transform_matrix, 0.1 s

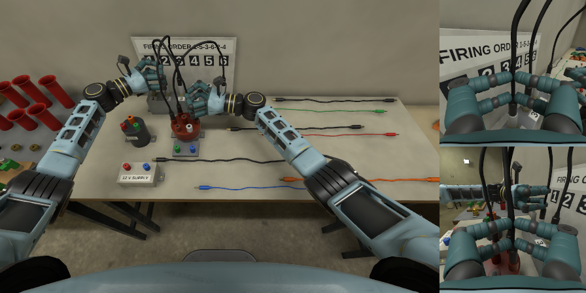R 580 116 151, 17 99 0, 99 -17 0, 1, tips 19 -8 109, 19 9 109, -19 9 110, -19 -8 110. L 691 185 176, 64 -77 0, -77 -64 0, 1, tips 19 9 109, 19 -8 109, -19 -9 109, -19 10 108. Base. Head 0 57. Camera 126 1 572, 54 0 -84, 0 -100 0
right matrix: -0.001 0.985 0.170 0.580 0.001 -0.170 0.985 0.116 1.000 0.001 0.000 0.151; gripper: 0.001; thumb: 0.019 -0.008 0.109; index: 0.019 0.009 0.109; middle: -0.019 0.009 0.110; ring: -0.019 -0.008 0.110
left matrix: -0.004 -0.769 0.639 0.691 0.000 -0.639 -0.769 0.185 1.000 -0.003 0.003 0.176; gripper: 0.001; thumb: 0.019 0.009 0.109; index: 0.019 -0.008 0.109; middle: -0.019 -0.009 0.109; ring: -0.019 0.010 0.108
base: 0.000 0.000 0.000
head: 0.002 0.993

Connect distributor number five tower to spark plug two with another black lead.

right matrix: 0.000 0.985 0.170 0.580 0.000 -0.170 0.985 0.117 1.000 0.000 0.000 0.151; gripper: 0.018; thumb: 0.019 -0.019 0.109; index: 0.019 0.018 0.109; middle: -0.019 0.019 0.109; ring: -0.019 -0.019 0.109
left matrix: -0.004 -0.769 0.639 0.691 -0.001 -0.639 -0.769 0.185 1.000 -0.003 0.002 0.177; gripper: 0.019; thumb: 0.019 0.019 0.109; index: 0.019 -0.018 0.109; middle: -0.019 -0.018 0.109; ring: -0.019 0.018 0.109
head: -0.001 0.993
